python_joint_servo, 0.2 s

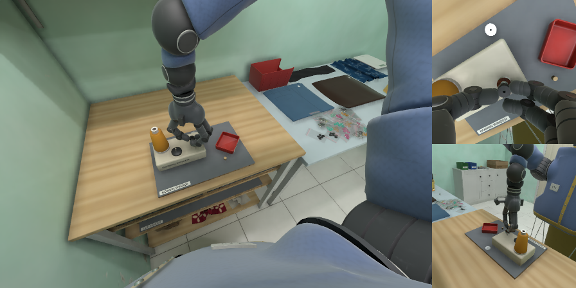R joints 130 20 -118 133 -56 18 -45, 518 -21 100, 0 1 -100, -43 -90 -1, 9, tips 0 -19 158, 15 17 160, -15 9 159. Torso joints 516. Camera 130 -21 546, 61 -14 -78, -23 -97 0
arm.servo_j([2.262, 0.354, -2.066, 2.329, -0.971, 0.312, -0.782])
arm.gripper.move(0.009)
arm.move_thumb(0.000, -0.019, 0.158)
arm.move_index(0.015, 0.017, 0.160)
arm.move_middle(-0.015, 0.009, 0.159)
torso.move(0.516)

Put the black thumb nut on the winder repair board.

arm.servo_j([2.272, 0.352, -2.077, 2.335, -0.965, 0.310, -1.199])
arm.gripper.move(0.005)
arm.move_thumb(0.000, -0.017, 0.157)
arm.move_index(0.015, 0.014, 0.159)
